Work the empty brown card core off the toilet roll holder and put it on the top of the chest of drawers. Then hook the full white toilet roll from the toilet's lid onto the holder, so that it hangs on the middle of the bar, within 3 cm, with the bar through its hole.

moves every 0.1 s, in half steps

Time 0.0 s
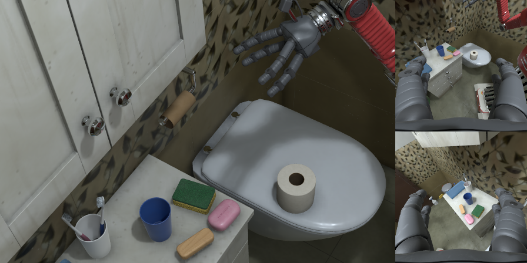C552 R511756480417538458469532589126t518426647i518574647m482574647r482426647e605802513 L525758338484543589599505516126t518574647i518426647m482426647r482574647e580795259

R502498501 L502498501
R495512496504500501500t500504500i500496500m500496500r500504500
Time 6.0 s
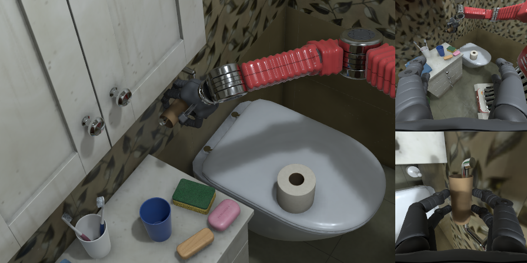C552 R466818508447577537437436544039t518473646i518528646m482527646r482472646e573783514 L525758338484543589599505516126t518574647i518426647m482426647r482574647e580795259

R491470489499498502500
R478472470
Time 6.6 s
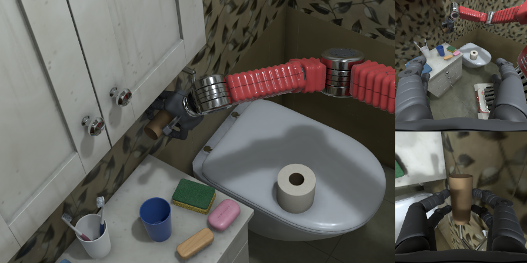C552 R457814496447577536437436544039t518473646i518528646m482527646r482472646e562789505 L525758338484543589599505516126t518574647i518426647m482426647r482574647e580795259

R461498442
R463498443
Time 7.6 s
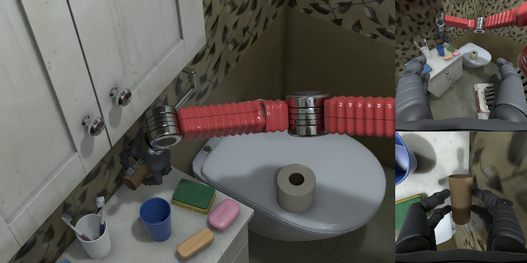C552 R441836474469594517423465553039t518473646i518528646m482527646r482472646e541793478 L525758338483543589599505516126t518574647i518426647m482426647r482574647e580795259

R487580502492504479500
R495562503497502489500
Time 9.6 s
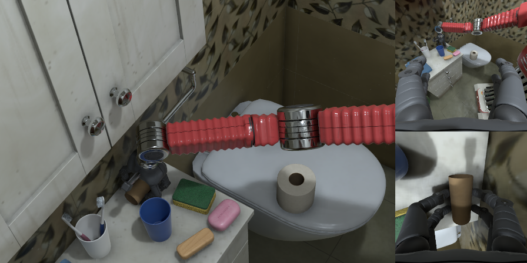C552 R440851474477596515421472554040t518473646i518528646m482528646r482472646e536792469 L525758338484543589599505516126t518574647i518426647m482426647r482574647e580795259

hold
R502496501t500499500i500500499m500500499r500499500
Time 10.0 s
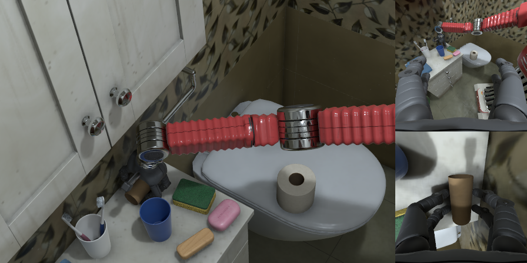C552 R440851474477596515421472554043t518471646i518530646m482529646r482471646e536792469 L525758338484543589599505516126t518574647i518426647m482426647r482574647e580795259

Rt500493500i500507500m500507500r500493500
Rt500494501
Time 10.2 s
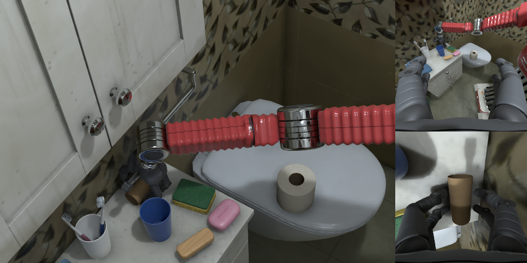C552 R440851474477596515421472554051t518467646i518534647m482533646r482466646e536792469 L525758338484543589599505516126t518574647i518426647m482426647r482574647e580795259

hold
hold
hold
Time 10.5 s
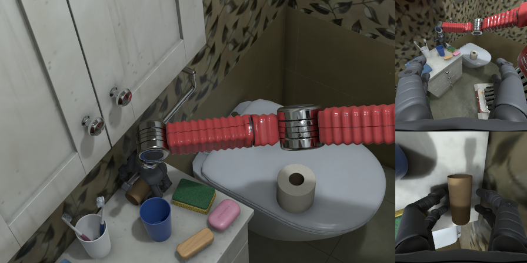C552 R440851474477596515421472554057t518463647i518536646m482536646r482464646e536792469 L525758338484543589599505516126t518574647i518426647m482426647r482574647e580794259

hold
R508474496t500498499i500502500m500503500r500498500
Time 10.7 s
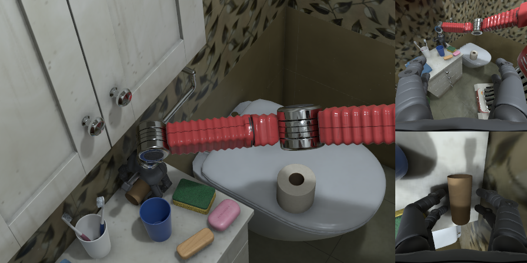C552 R440851474477596515421472554058t518463647i518536646m482536646r482464646e536792469 L525758338484543589599505516126t518574647i518426647m482426647r482574647e580795259

R513450493t500495499i500506500m500506500r500494500
R519422491499500502500t500492500i500509500m500509500r500491500
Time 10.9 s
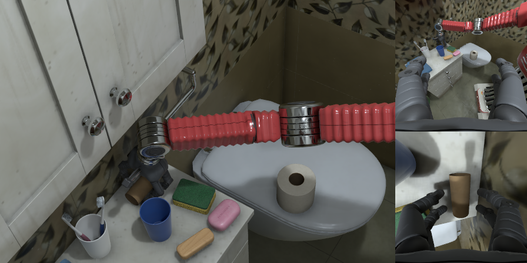C552 R442844473477596515421472554064t518460646i518540646m482540646r482460646e537792471 L525758338484543589599505516126t518574647i518426647m482426647r482574647e580795259

R527408487t500490500i500511500m500511500r500489500
R542412486494502506500t500489500i500511500m500511500r500489500
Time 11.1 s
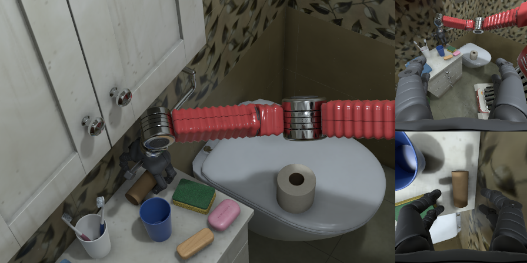C552 R445834472476596515421471555078t518453646i518546647m482546646r482454646e538792475 L525758338484543589599505516126t518574647i518426647m482426647r482574647e580795259

R559430487488502513500t500489500i500511500m500511500r500489500
R574460491484502518500t500489500i500511500m500511500r500488500e574534579
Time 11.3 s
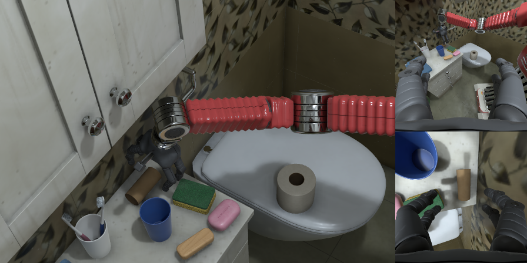C552 R451828470470595511424469557092t518446646i518553647m482553646r482447647e543794481 L525758338484543589599505516126t518574647i518426647m482426647r482574647e580795259

R581492494483504522500t500489500i500512500m500512500r500488500e592534587
R586512493480504523500t500490500i500512500m500512500r500489500
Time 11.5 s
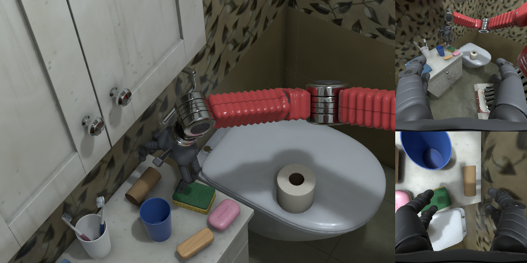C552 R460828470462592506427466560106t518439646i518561647m482561647r482439647e553798490 L525758338484543589599505516126t518574647i518426647m482426647r482574647e580795259

R583516496478504523500t500488500i500511500m500511500r500489500
R580516500479504521500t500492501i500508500m500508500r500492500
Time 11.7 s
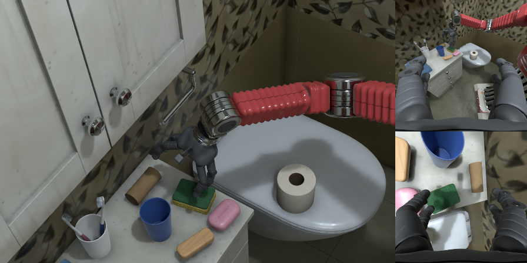C552 R468830469454589499431465564122t518431647i518568647m482568646r482432647e564801498 L525758338484543589599505516126t518574647i518426647m482426647r482574647e580795259

R575516502481506519500t500495500
R572516504484506518500t500499500
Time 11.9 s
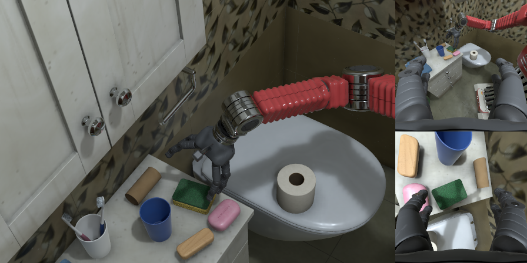C552 R476832469448585495435465567126t518429647i518571647m482571646r482429647e576803504 L525758338484543589599505516126t518574647i518426647m482426647r482574647e580795259

R568514502485506516500
R572516504483508514500e603536507
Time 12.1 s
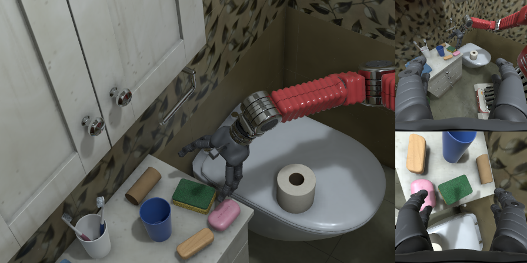C552 R483833469443581491439465571126t518429647i518571647m482571647r482429647e586804508 L525758338484543589599505516126t518574647i518426647m482426647r482574647e580795259

R579520508483510516500e615570473
R588524515483512516500e632580453
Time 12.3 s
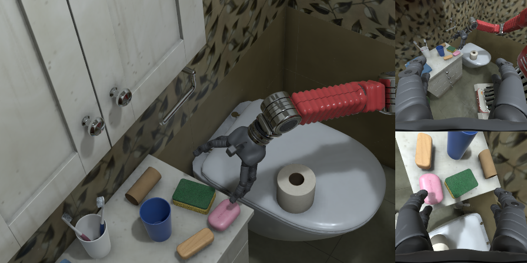C552 R489835470439578488442466574126t518429647i518571647m482571647r482429647e599811506 L525758338484543589599505516126t518574647i518426647m482426647r482574647e580795259

R594524521483514516500e643558452
R601526525481516515500
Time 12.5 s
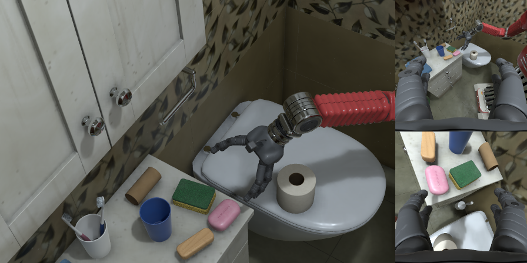C552 R501838472433573486450469580126t518429647i518571647m482571647r482429647e613817501 L525758338484543589599505516126t518574647i518426647m482426647r482574647e580794259

R608528529479518512500
R607528533480520511500
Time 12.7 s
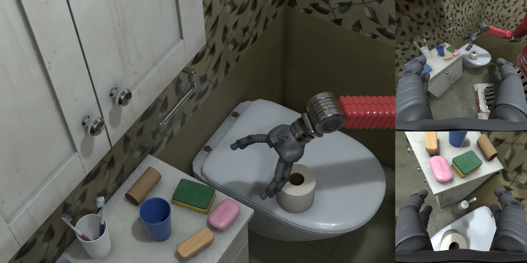C552 R513841476428568485457473586126t518429647i518571647m482571647r482429647e630819495 L525758338484543589599505516126t518574647i518426647m482426647r482574647e580795259

R604528536481522509500
R603528540481524507500
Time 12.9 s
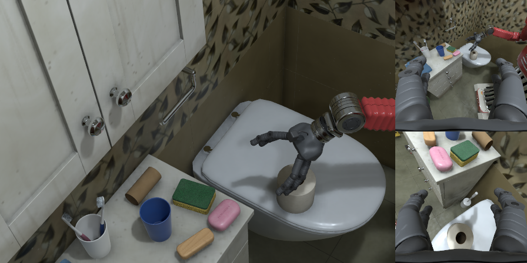C552 R523844480425565487465478591126t518429647i518571647m482571647r482429647e645819488 L525758338484543589599505516126t518574647i518426647m482426647r482574647e580795259

R600526543482524505500
R600528548482524503500e602466435
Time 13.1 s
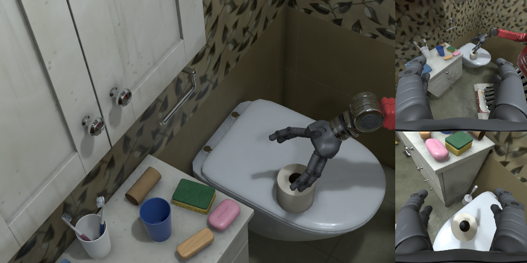C552 R531846483424563488471483594126t518429647i518571647m482571647r482429647e658816481 L525758338484543589599505516126t518574647i518426647m482426647r482574647e580795259

R596530549481524500500e584466438
R590534549482524498500e569466446
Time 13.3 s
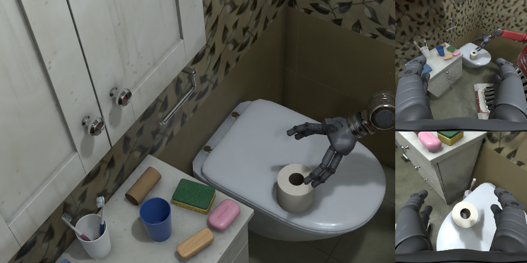C552 R542849489422562491480489597126t518429647i518571647m482571647r482429647e667812475 L525758338484543589599505516126t518574647i518426647m482426647r482574647e580795259

R568554544484522499500e542480459
R546580539488518498500e516500469
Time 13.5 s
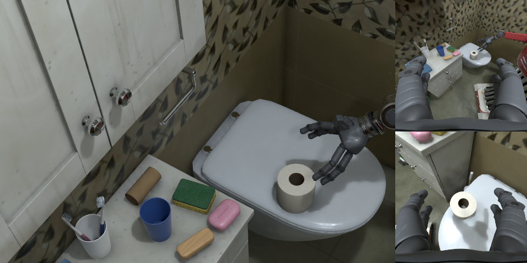C552 R551857495422562494490497599126t518429647i518571647m482571647r482429647e672809470 L525758338484543589599505516126t518574647i518426647m482426647r482574647e580795259

R515592526492512498500
R490594512494508498500
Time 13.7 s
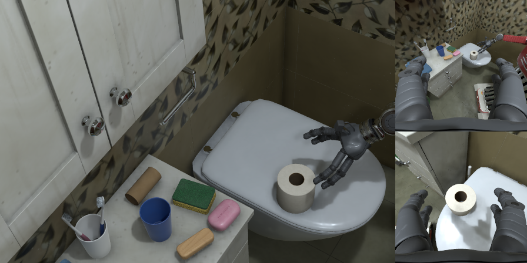C552 R552865497422563495493499600126t518429647i518571647m482571647r482429647e672811468 L525758338484543589599505516126t518574647i518426647m482426647r482574647e580794259

R479580502e466530508
R481554500e474518515
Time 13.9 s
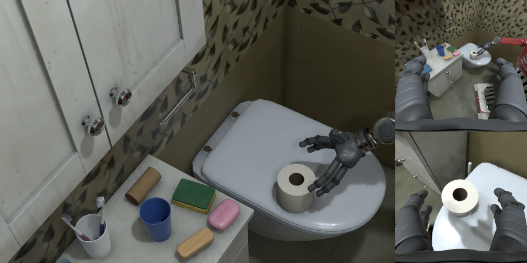C552 R550874497422562495494500600126t518429647i518571647m482571647r482429647e668814469 L525758338484543589599505516126t518574647i518426647m482426647r482574647e580795259

R489530501e484510510
hold
